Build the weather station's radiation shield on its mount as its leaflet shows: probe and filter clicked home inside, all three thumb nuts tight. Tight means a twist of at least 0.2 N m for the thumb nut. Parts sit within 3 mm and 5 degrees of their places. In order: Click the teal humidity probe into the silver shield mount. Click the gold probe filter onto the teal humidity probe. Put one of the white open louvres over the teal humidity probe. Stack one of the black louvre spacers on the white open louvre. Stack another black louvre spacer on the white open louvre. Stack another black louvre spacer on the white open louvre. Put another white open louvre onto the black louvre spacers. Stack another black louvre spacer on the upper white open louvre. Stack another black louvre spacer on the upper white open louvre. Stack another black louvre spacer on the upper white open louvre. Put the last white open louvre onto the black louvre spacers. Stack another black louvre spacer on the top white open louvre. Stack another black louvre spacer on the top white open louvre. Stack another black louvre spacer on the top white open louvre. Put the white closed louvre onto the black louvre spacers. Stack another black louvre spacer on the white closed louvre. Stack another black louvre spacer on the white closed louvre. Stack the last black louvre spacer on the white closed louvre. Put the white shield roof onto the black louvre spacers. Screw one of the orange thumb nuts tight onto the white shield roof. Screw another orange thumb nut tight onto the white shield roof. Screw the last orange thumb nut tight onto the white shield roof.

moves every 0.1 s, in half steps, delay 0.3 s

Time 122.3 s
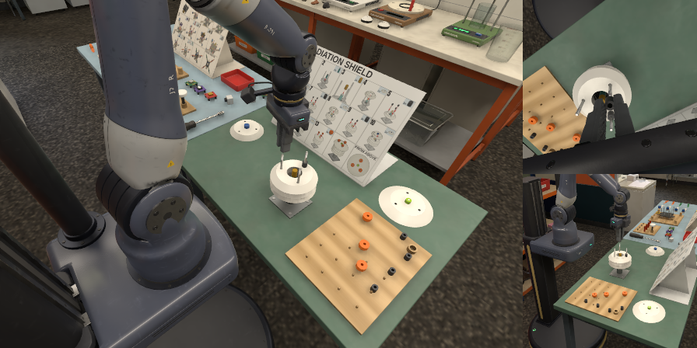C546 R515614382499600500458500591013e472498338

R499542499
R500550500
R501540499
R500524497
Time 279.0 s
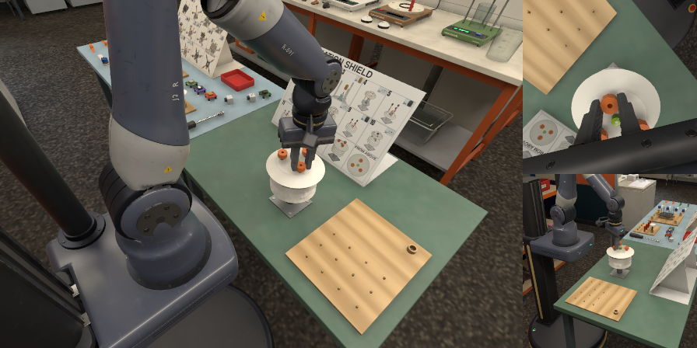C546 R525618370500600500400500492022e477499336

R500504500500606500500
R500504500500606500500
R500504500500608500500
R500504500500606500500
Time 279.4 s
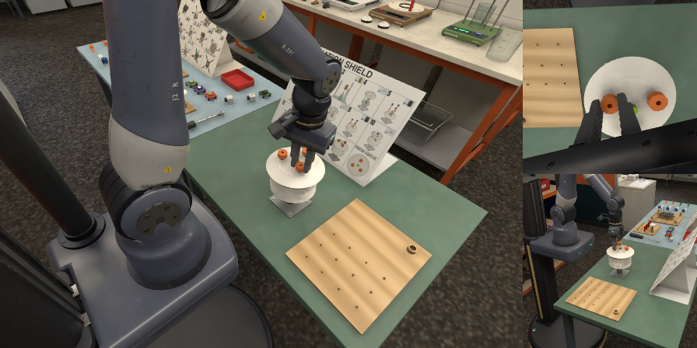C546 R525618370500600500425500566022e477499336

R500504500501608499500
R501504499501610499500
R501504499500608500500
R501504499500608500500
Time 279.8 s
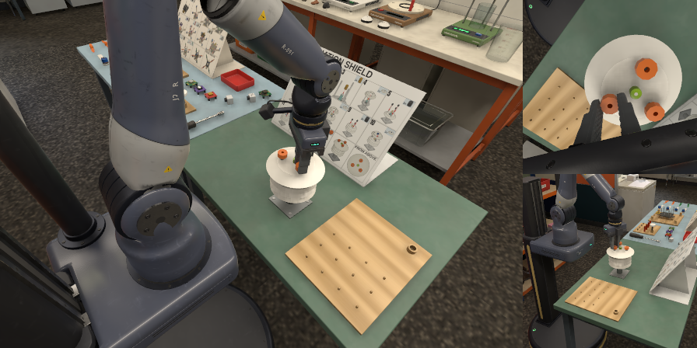C546 R525618370500600500493500600022e477499336

R501504499500606500500
R501504499500606500500
R501504499500610500500
R500504497501608499500
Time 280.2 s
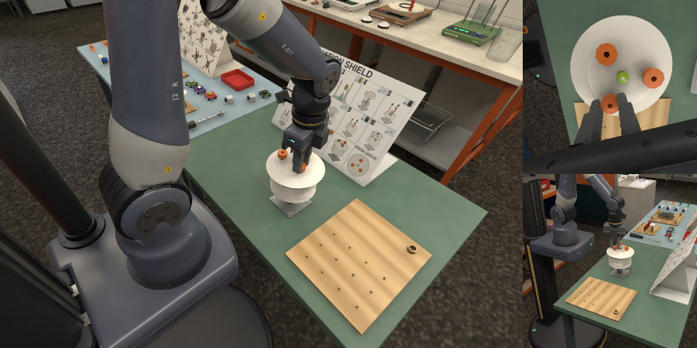C546 R525618370501600500568499574022e477499337

R500504497501608499500
R500504497500608500500
R500504497500600500500
R499504499500562500500
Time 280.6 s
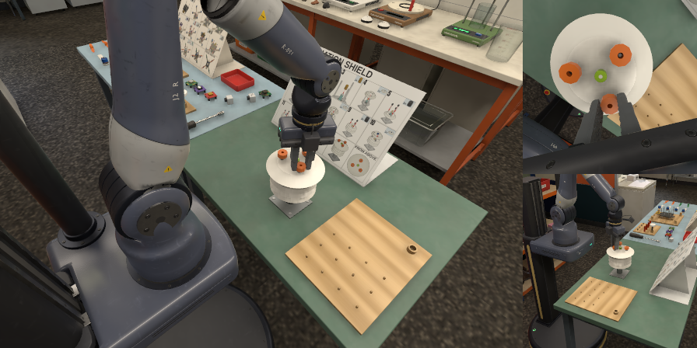C546 R525618370501600501600499503022e477499336

R499504499500522500500
hold
hold
R500500500
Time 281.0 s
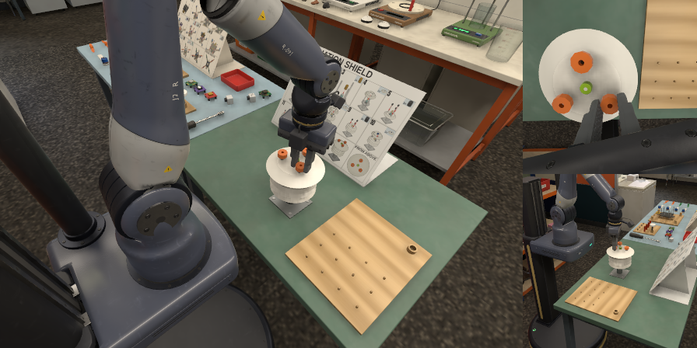C546 R525618370501600501581500441022e477499336

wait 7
R500500500500500500510
R500500500500500500509
hold
hold
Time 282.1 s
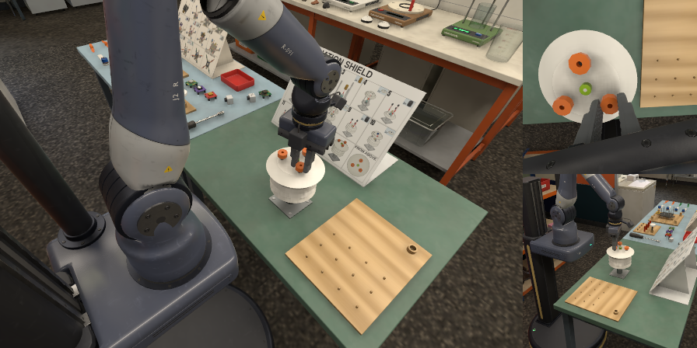C546 R525618370501600500580500439022e477499337

hold
R500500497500470500500
R500502497500426500500
R499502499500400500500
R499500499500392500500
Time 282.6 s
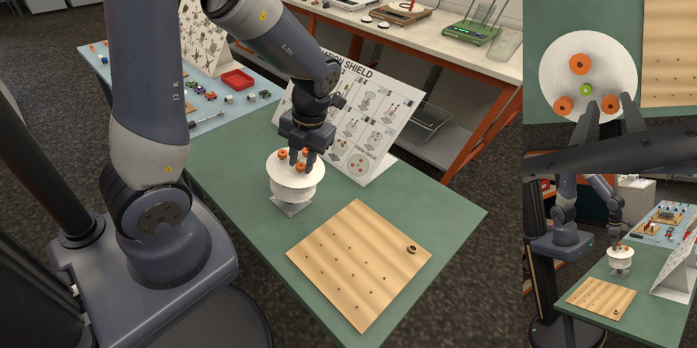C546 R525618370501600500580500439031e477499337

R499500499500390500500
R501500499500390500500
R501498499500388500500
R499498499500390500500
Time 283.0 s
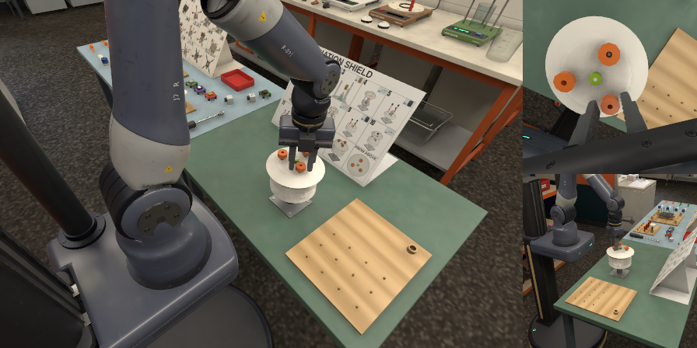C546 R525618370501600501600499492031e477499337

R499500499500390500500
R500500500500390500500
R500498500500388500500
R500498500500388500500
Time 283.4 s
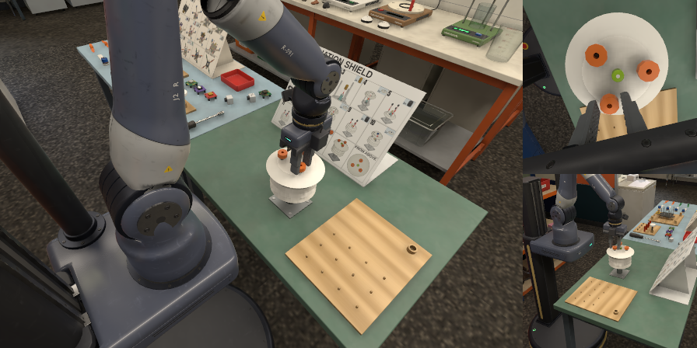C546 R525618370501600501565499576031e477499336

R500500497500388500500
R500500497500390500500
R500500500500392500500
R500498500500390500500
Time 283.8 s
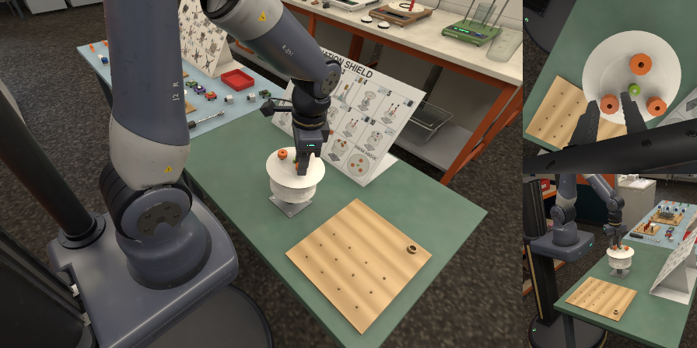C546 R525618370501600501498499600031e477499336

R499498499500388500500
R500498497499390499500
R501500499499390499500
R500500500500388500500
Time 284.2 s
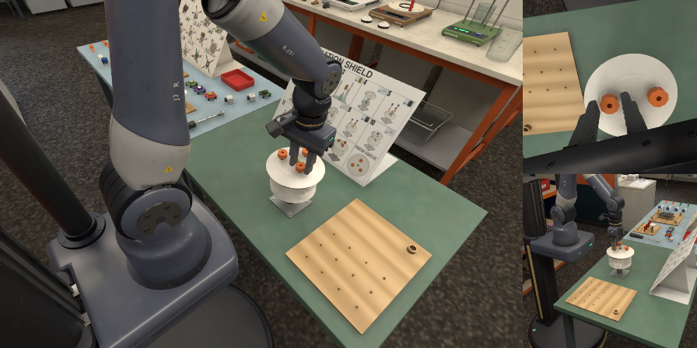C546 R525618370500600501418499557031e477499337

R499500499500390500500
R499498499500392500500
R500498500500390500500
R501500499500390500500
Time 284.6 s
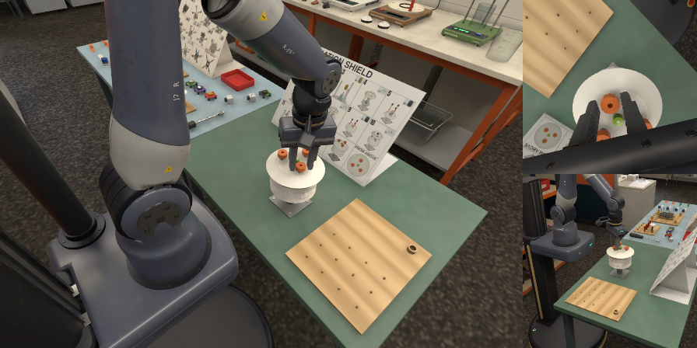C546 R525618370500600500403500477031e477499337

R501500499500388500500
R499500499500390500500
R499498499500418500500
R499498499500462500500
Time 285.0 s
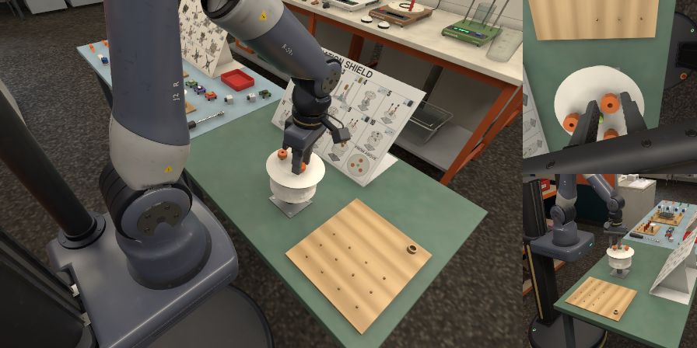C546 R525618370500600500451500413031e477499337

hold
R501500499500500500487
hold
hold
